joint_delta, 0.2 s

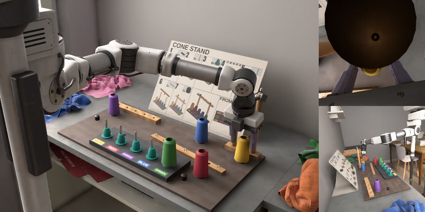R joints -19 85 97 88 106 79 110, 796 -236 84, 21 0 -98, -1 -100 0, 58. Torso joints 686. Base. Camera -161 -653 687, 71 56 -43, 63 -78 1

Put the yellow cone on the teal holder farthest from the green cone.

R501494506494506492502500 B500500500
